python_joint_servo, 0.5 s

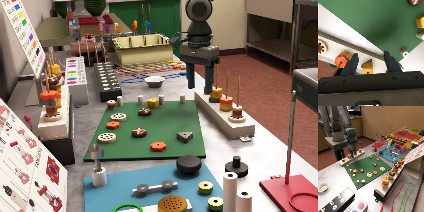R joints 2 26 -3 119 3 35 -43, 488 -37 94, -1 0 -100, 59 -81 -1, 59. Torso joints 489. Base. Camera 690 975 422, -7 -93 -35, -99 10 -5
arm.servo_j([0.038, 0.458, -0.059, 2.081, 0.048, 0.611, -0.757])
arm.gripper.move(0.059)
torso.move(0.489)
base.move(0.000, 0.000, 0.000)

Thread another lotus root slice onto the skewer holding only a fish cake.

arm.servo_j([-0.001, 0.715, -0.101, 1.648, 0.100, 0.794, -0.672])
